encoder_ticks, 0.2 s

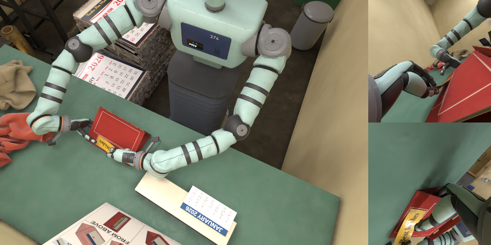R joints 73 53 -77 44 -83 129 -90, 533 -256 21, 7 94 -34, -88 -10 -46, 36, tips 10 -2 105, 17 42 103, 3 52 105. L joints 69 13 -50 53 133 -42 -35, 572 -158 51, -16 -68 -71, -49 68 -55, 0, tips 12 -26 105, 17 -37 99, 4 -38 98. Torso joints 222. Base. Camera 749 175 904, -41 -15 -90, -40 92 2
2883,2646,1169,2544,1103,3513,1024,36,10,-2,105,17,42,103,3,52,105,2838,2195,1476,2655,3559,1569,1646,0,12,-26,105,17,-37,99,4,-38,98,222,0,0,2048

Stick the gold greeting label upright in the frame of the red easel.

2883,2646,1169,2544,1103,3513,1024,36,10,-2,104,17,42,103,3,53,105,2838,2196,1473,2655,3558,1565,1648,0,13,-26,105,17,-37,99,4,-38,98,222,0,0,2048
